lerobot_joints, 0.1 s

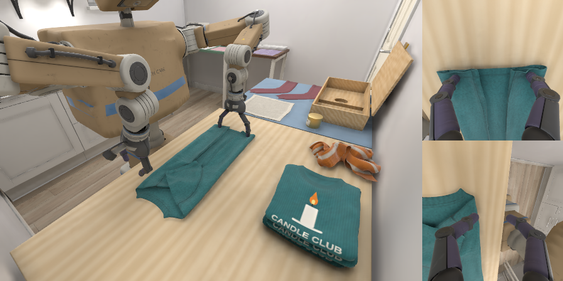R joints 114 31 -112 131 -66 30 9, 205 -211 77, -41 0 -91, -91 0 41, 50, tips 0 -34 146, 0 33 147. L joints 108 29 -117 126 -67 0 4, 309 217 17, 0 0 -100, 100 0 0, 124, tips 0 71 145, 0 -70 146. Torso joints 428. Base. Camera 651 -436 468, -48 67 -57, 82 57 -1
{"right_j1.pos": 113.7, "right_j2.pos": 30.6, "right_j3.pos": -112.0, "right_j4.pos": 130.8, "right_j5.pos": -66.4, "right_j6.pos": 30.5, "right_j7.pos": 9.0, "right_grip.pos": 40, "right_thumb_x.pos": 0.0, "right_thumb_y.pos": -33.9, "right_thumb_z.pos": 145.9, "right_index_x.pos": 0.0, "right_index_y.pos": 33.0, "right_index_z.pos": 146.7, "left_j1.pos": 108.4, "left_j2.pos": 29.5, "left_j3.pos": -116.8, "left_j4.pos": 126.4, "left_j5.pos": -66.7, "left_j6.pos": 0.3, "left_j7.pos": 3.9, "left_grip.pos": 99, "left_thumb_x.pos": 0.0, "left_thumb_y.pos": 70.6, "left_thumb_z.pos": 144.9, "left_index_x.pos": 0.0, "left_index_y.pos": -70.2, "left_index_z.pos": 146.2, "t1.pos": 428.4, "forward.pos": 0.0, "left.pos": 0.0, "turn_left.pos": 0.0}

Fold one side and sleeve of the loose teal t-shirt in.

{"right_j1.pos": 113.7, "right_j2.pos": 30.6, "right_j3.pos": -112.0, "right_j4.pos": 130.8, "right_j5.pos": -66.4, "right_j6.pos": 30.5, "right_j7.pos": 9.0, "right_grip.pos": 40, "right_thumb_x.pos": 0.0, "right_thumb_y.pos": -34.0, "right_thumb_z.pos": 145.8, "right_index_x.pos": 0.0, "right_index_y.pos": 32.9, "right_index_z.pos": 146.8, "left_j1.pos": 108.5, "left_j2.pos": 29.5, "left_j3.pos": -116.7, "left_j4.pos": 126.6, "left_j5.pos": -66.8, "left_j6.pos": 0.3, "left_j7.pos": 4.1, "left_grip.pos": 100, "left_thumb_x.pos": 0.0, "left_thumb_y.pos": 73.2, "left_thumb_z.pos": 144.9, "left_index_x.pos": 0.0, "left_index_y.pos": -73.5, "left_index_z.pos": 146.1, "t1.pos": 428.4, "forward.pos": 0.2, "left.pos": 0.0, "turn_left.pos": 0.0}
